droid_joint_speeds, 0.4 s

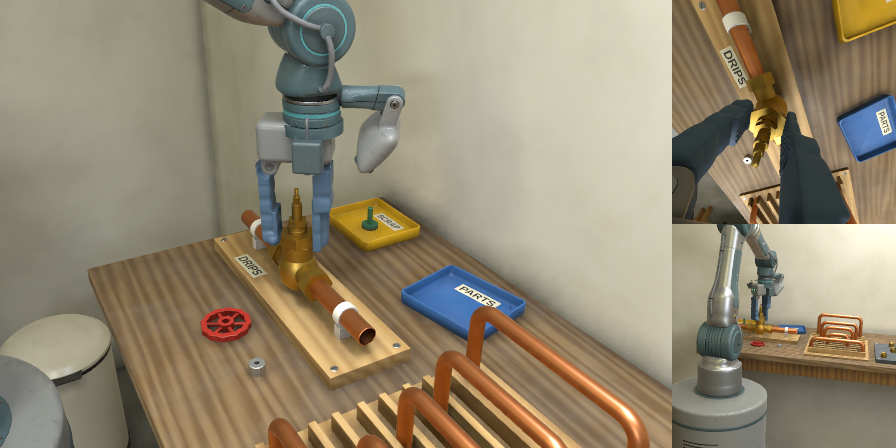R joints 7 10 111 0 59 119, 479 -55 89, 0 0 -100, 81 -59 0, 39. Torso joints 38. Camera 164 -661 458, 44 77 -46, 87 -49 0

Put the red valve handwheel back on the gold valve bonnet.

[0.00, 0.00, 0.00, 0.00, 0.00, 0.00, 0.41, 0.000]
